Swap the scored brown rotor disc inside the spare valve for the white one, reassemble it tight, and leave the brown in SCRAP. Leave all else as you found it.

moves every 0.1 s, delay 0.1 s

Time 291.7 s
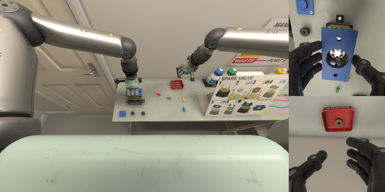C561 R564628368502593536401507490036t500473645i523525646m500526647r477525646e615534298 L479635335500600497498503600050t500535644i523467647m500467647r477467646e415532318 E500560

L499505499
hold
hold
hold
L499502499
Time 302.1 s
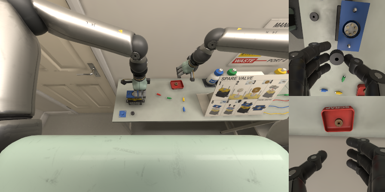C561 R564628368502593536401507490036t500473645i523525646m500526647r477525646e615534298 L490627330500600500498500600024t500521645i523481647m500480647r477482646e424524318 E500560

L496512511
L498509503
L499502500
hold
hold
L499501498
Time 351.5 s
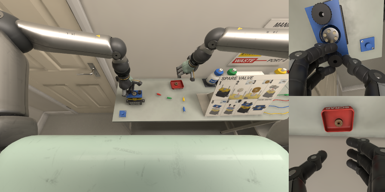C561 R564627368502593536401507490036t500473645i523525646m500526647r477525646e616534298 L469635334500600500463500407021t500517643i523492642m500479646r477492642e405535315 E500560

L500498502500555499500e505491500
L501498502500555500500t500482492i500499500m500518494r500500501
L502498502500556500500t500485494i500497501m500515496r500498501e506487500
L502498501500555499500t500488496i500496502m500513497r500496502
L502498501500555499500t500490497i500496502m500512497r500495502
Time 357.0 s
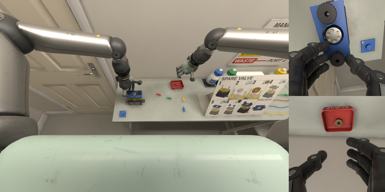C561 R564628368502593536401507490036t500473645i523525646m500526647r477525646e616534298 L470635335500600500481500402026t500523645i523479647m500480647r477479647e404536315 E500560

Lt500492497i500504498m500504498r500503499
Lt500481492i500509496m500511496r500508497
L500499499500504500500t500476488i500511495m500515494r500511495
L500499500500523500500t500478490r500509497
L499499501500543500500t500479490i500506498m500518494r500506498
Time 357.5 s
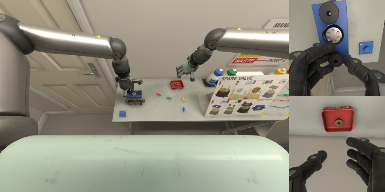C561 R564628368502593536401507490036t500473645i523525646m500526647r477525646e616534298 L469635334500600500478500402021t500518644i523491643m500480647r477490643e404536315 E500560

L500498501500552500500t500480491i500503500r500503500e504489500
L501498501500555500500t500482492i500501501m500518494r500501500
L501498501500555499500t500483493i500499501m500517495r500499501
L501498501500555499500t500486494i500498501m500515495r500497501e506490500
L502498501500555500500t500488495i500497501m500513496r500496501
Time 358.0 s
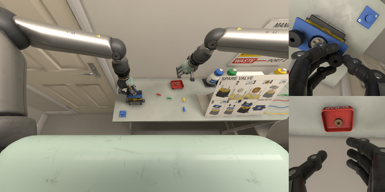C561 R564628368502593536401507490036t500473645i523525646m500526647r477525646e616534298 L469635334500600500407500463021t500518644i523494643m500479647r477493643e406532315 E500560

L502499500500555500500t500489496i500496501m500512496r500496501e508488500
L502499500500555499500t500490497i500497501m500513496
L502498500500556500500t500489496
L502499499500555500500t500487495i500501500m500514496r500501500e509488500
L502499499500555500500t500486495i500501500r500501500
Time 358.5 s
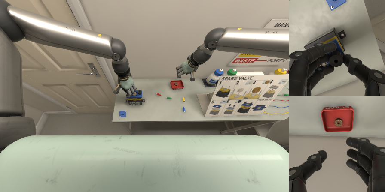C561 R564628368502593536401507490036t500473645i523525646m500526647r477525646e616534298 L469635334499600500420500561021t500519644i523490644m500480647r477489644e408526314 E500560

L502499499500555500500
L502499498499555499500e508489499
L502499498499555499500t500488496
L502499497500555500500t500489496i500499500m500513496r500499500
L501499497500555500500t500490497i500498501r500499501e503498501
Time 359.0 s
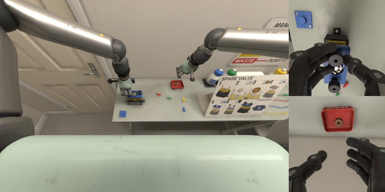C561 R564628368502593536401507490036t500473645i523525646m500526647r477525646e616534297 L469635335500600500510500599021t500519644i523491644m500480647r477490644e412520313 E500560

L501499497500556499500t500491497m500512497r500498501
L500499497500556499500e503499500
L500499497500555500500t500492498m500511497e500503501
L500499497500555500500t500493498i500498501m500509498r500498501
L500500497499555500500t500494498m500509497e500503501
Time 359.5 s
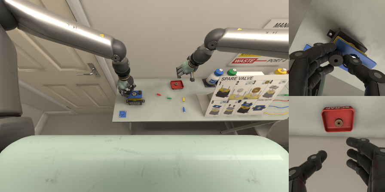C561 R564628368502593536401507490036t500473645i523525646m500526647r477525646e616534297 L469635335500600500590500543022t500519645i523489645m500480647r477488645e413519313 E500560

L499500497499556500500t500495499i500498501m500508498r500498501
L499500498500555499500t500497499i500498501r500498501e502499500
L499499498500555499500t500498499i500498500m500507498r500498500e499502501
L499500498500554500500t500498499m500505498
L499500499500553500500t500499500i500501500m500502500r500501500
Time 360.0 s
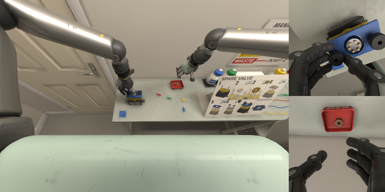C561 R564628368502593536401507490036t500473645i523525646m500526647r477525646e615534298 L469635334500600500582500443023t500520645i523486646m500480647r477485646e413519313 E500560

L499499499500547500500t500499500i500501500m500499500r500501500
L499499499500509500500t500501500i500501500r500501500
L500499499500468500500i500499500m500499500r500499500
L499500499500449500500t500501500i500498500m500499500r500498500
L498500499500446500500t500503500i500496500m500497500r500496500
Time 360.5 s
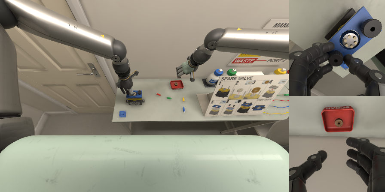C561 R564628368502593536401507490036t500473645i523525646m500526647r477525646e615534298 L469635334500600500573500432026t500521645i523487646m500478648r477486646e413518314 E500560

L499499499501446500500t500506499i500490500m500494499r500491500e494511502
L500499499501446500500t500505500m500496499r500492501
L500500498500446500500i500493501m500499499r500494501
L500500499500446500500i500496501r500497501e496511502
L499499499500446500500m500501500r500498500
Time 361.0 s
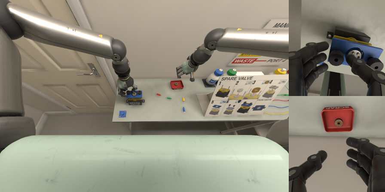C561 R564628368502593536401507490036t500473645i523525646m500526647r477525646e615534298 L469635334500600500596500527035t500526645i523477646m500474647r477477647e409525314 E500560

L499499499501445500500
L499500499501445501500
L499499499500447501500e500509502
L500499499500446500500
L500499499500446500500
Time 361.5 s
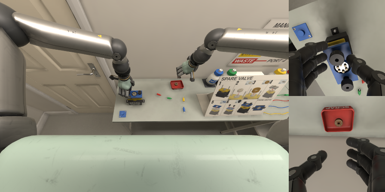C561 R564628368502593536401507490036t500473645i523525646m500526647r477525646e616534298 L469635334500600500526500596034t500526645i523475647m500475647r477475646e407530315 E500560

L499500499500446500500
L499500499501446500500e499509501
L499499498501446500500e503497500
L500499498500446500500e502495500
L500499499500446500500
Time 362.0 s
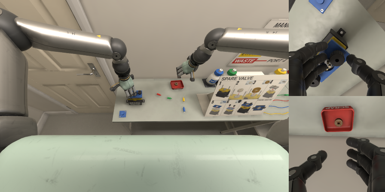C561 R564628368502593536401507490036t500473645i523525646m500526647r477525646e616534298 L470635334500600500431500572034t500526645i523475647m500475647r477475646e406533315 E500560

L499499499500446500500e502503501
L499500499500446500500e503499501
L499499499500447500500
L499500498500446500500e499503500
L499499499501446500500e503496500
